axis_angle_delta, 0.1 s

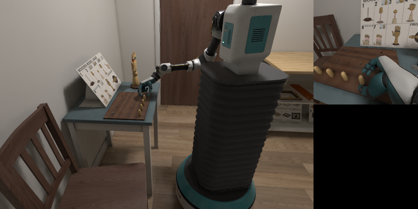R 465 -303 770, 18 64 -74, 96 -27 0, 34, tips 15 21 124, 24 70 125, 6 71 125, -10 40 66, -22 39 60. Base. Camera 537 874 1366, -11 -86 -50, -99 14 -2

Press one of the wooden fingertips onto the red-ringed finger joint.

position: 0.5 0.9 -1.3; rotation: -0.25 -0.70 0.67 0.1; gripper: 2.7; thumb: 0.0 0.4 0.0; index: 0.0 -0.5 0.0; middle: 0.0 -0.5 0.0; little: 0.0 0.0 0.0
base: 0.0 0.0 0.0
